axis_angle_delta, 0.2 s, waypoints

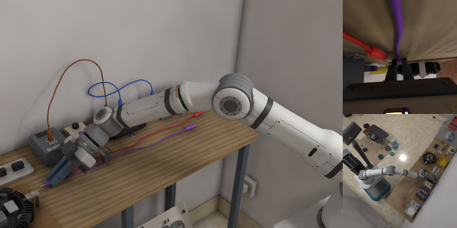R 564 655 15, -5 82 -57, -100 -7 0, 11. Camera -402 916 850, 70 -47 -54, -54 -84 4

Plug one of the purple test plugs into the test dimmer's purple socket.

position: 0.1 -0.1 1.4; rotation: -0.40 -0.91 0.00 1.3; gripper: 0.0
